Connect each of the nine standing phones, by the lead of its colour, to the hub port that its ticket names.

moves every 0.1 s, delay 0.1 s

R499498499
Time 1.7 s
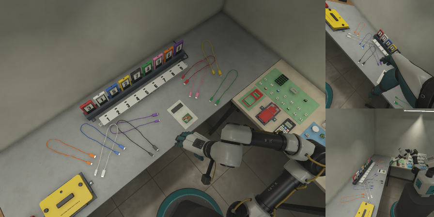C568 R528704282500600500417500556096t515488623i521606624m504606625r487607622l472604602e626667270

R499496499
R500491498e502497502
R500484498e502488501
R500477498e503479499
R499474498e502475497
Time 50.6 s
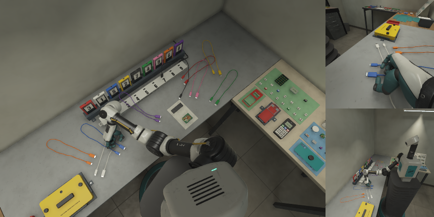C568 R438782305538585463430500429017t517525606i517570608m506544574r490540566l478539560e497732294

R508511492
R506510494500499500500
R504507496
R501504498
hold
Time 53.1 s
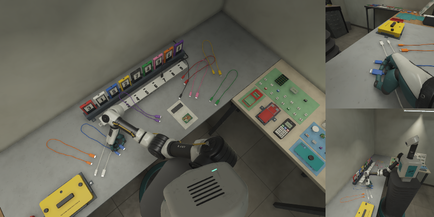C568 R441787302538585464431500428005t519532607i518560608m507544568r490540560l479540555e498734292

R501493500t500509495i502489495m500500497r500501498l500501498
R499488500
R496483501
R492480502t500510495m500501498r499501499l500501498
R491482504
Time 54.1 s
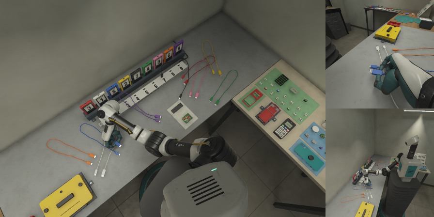C568 R437778305538585464431500428005t519532607i519559609m507545563r490542556l478542551e495731294

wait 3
R500499498
hold
hold
R500499499
hold
R498494501500500504500
R496487503498501511500
R492477507497502519500
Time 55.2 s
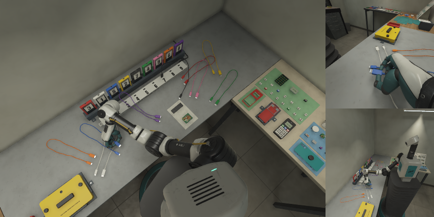C568 R436777305535586463431497428005t519532607i519559609m507545563r490542556l478542551e495731294

R489468510497502526500
R486460512499501530500
R485455512501499531500
R484451511504497531500
R484448511508495531500
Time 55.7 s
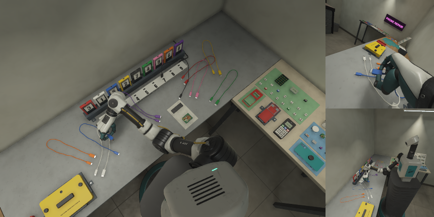C568 R427758311490592462441464428005t519532607i519559609m507545563r490542556l478542551e503736298

R485447509511494530500
R487446507514494528500
R489445505517494527500
R492445503519494525500
R494445502519494524500
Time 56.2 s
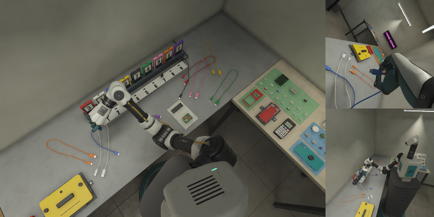C568 R419730317447582480470460413005t519532607i519559609m507545563r490542556l478542551e503734303

R496445501520494524500
R497445500521495524500
R497444500521497523500
R497443500521497523500
R498441499521497525500
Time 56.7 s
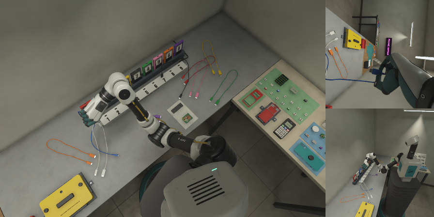C568 R416701319417556501490488401005t519532607i519559609m507545563r490542556l478542551e498729305

R498441500520498525500
R497441500519499526500
R497441500519499526500
R497439500519499527500
R497437500518499527500
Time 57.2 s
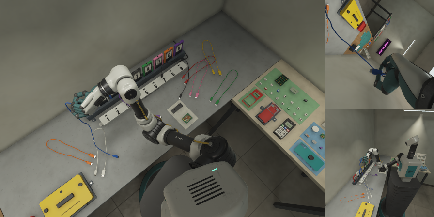C568 R413669320401511511491520402005t519532607i519559609m507545563r490542556l478542551e492722307

R498438499516499527500
R500438499516499527500
R501440499515500525500
R501449498512501521500
R500461498508501516500
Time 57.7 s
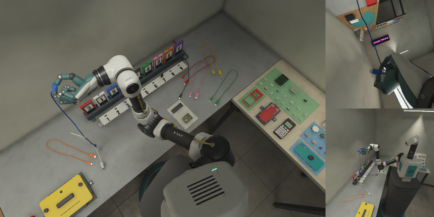C568 R413635320408462506478540411005t519532607i519559609m507545563r490542556l478542551e488712313

R500476497505500509500
R501488498502500504500
R501496498
hold
hold
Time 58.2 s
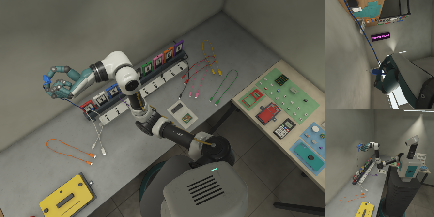C568 R413626320413451504472543414005t519532607i519559609m507545563r490542556l478542551e486708314

hold
hold
hold
R500499497
hold
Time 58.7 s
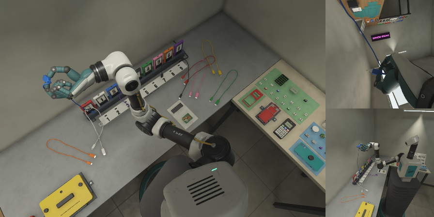C568 R413626320413452504472543414005t519532607i519559609m507545563r490542556l478542551e486708314

hold
hold
hold
hold
R503499498498499498500
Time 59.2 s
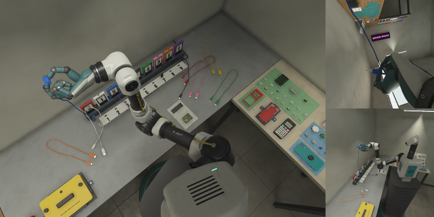C568 R413627320413452504473543414005t519532607i519559609m507545563r490542556l478542551e486708313

R506499497495499496500
R509499498492499493500
R512500499490498491500
R515499499489497490500
R517498498490497490500
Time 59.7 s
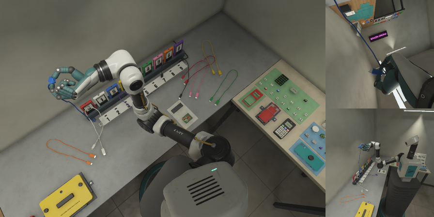C568 R417628320408462507479534408005t519532607i519559609m507545563r490542556l478542551e487707316

R520497496490497489500
R524498495489496486500
R528503495488497483500
R531508496486498480500
R532512497485500477500
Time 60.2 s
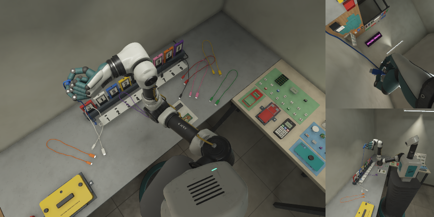C568 R429630319401488508490518402005t519532607i519559609m507545563r490542556l478542551e494704327

R533515499485502475500
R535518500485504474500
R536520500486505473500
R537523502487507473500
R537526504488510473500
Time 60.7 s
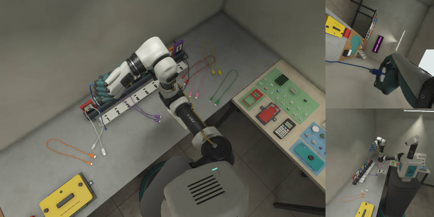C568 R448641320407535511487496401005t519532607i519559609m507545563r490542556l478542551e510699341

R536529507488513472500
R534531510489514472500
R531532514489516474500
R528534517490518475500
R525535520490520476500
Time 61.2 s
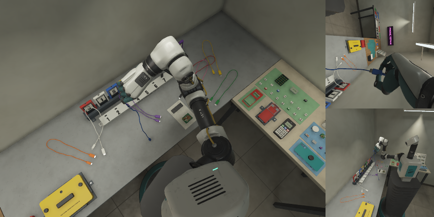C568 R467660327439577519458489410005t519532607i519559609m507545563r490542556l478542551e532696350

R522537523490521478500
R518538527491522480500
R515539529492522482500
R512540530493522484500
R509540530495520487500
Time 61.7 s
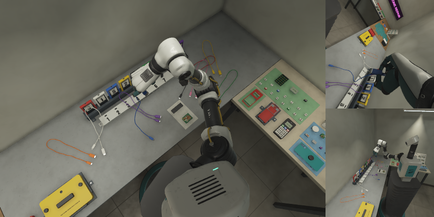C568 R479682341479596519424497435005t519532607i519559609m507545563r490542556l478542551e549699351

R506542531496518489500
R504543532497516492500
R502546533499514494500
R500550534502513496500
R497553533504509500500
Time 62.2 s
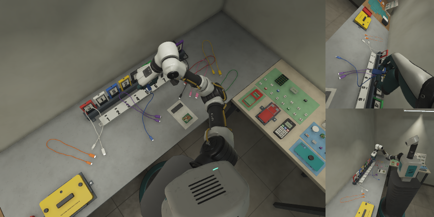C568 R483706359500599516408507461005t519532607i519559609m507545563r490542556l478542551e560707346

R494555533506505503500
R492556531509500506500
R490554528511497508500
R489552525512494509500
R489548522513491510500
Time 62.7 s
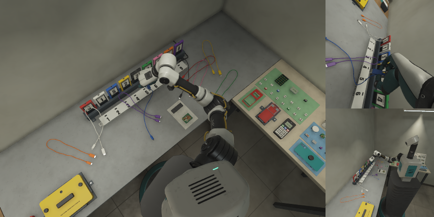C568 R480735376494596528406504465005t519532607i519559609m507545563r490542556l478542551e565720337

R490546519515490511500
R490544517515490512500
R490537515515491512500
R491531512515493511500
R492524510515495510500
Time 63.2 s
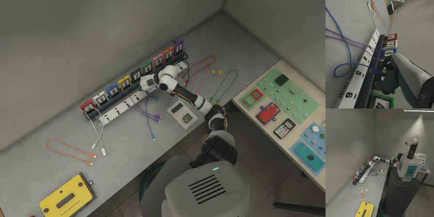C568 R474758387470583548413497450005t519532607i519559609m507545563r490542556l478542551e567729328

R493517510514497509500
R495513509512498508500
R496510507510498508500
R497508505507498507500
R498506504505498506500
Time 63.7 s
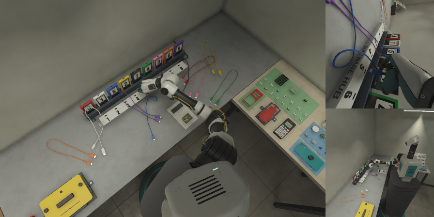C568 R471766393456565562417496445005t519532607i519559609m507545563r490542556l478542551e568734322

R498503502503499504500
R499501500501500502500
hold
R500499499
hold
hold
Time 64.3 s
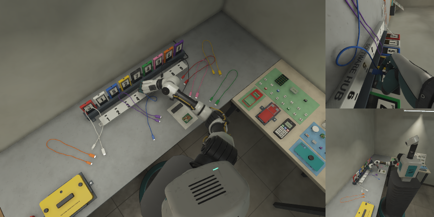C568 R470768394452561563417493444005t519532607i519559609m507545563r490542556l478542551e568734322

hold
hold
hold
R499497499
R499497500
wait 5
R500501498503500504500
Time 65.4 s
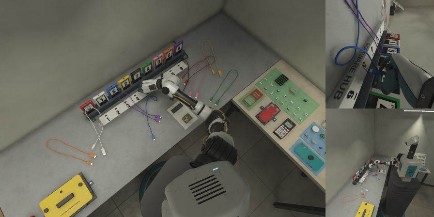C568 R470768394452561563417493444005t519532607i519559609m507545563r490542556l478542551e568734322

R500504498506499507500
R500505498507498508500
R500504498506498507500
R499503499504499505500
R499503499
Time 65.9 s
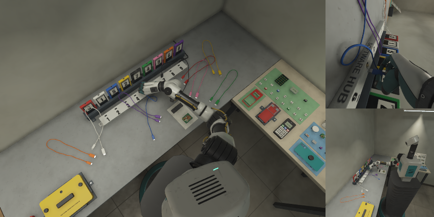C568 R470770394445550567419490442005t519532607i519559609m507545563r490542556l478542551e571734321

R499503498
R500502498
R500502499
R500501499
hold
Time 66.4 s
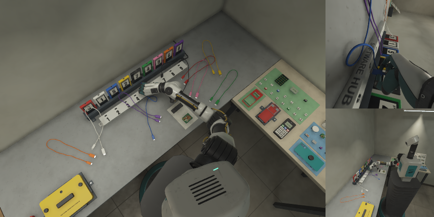C568 R470771394444548568420489441005t518532606i519560609m507545563r490542556l478542551e570734321

hold
R500501499t501516491i503483489m500500501r500501501l500499501
R500502499t503524485i505476483
R500504499499500501500t503526483i506475481r500501500
R500506499m500500499
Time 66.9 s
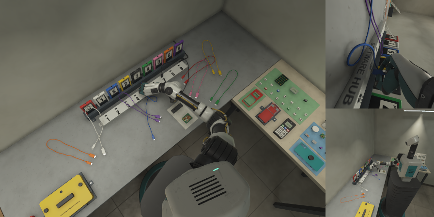C568 R470772394444548568420489441004t518533606i518560609m507545564r490543557l478541552e570734321

R500507500i506474480l500501499
R500509499499500500500
R500509499
R500508499499500500500
R500509499
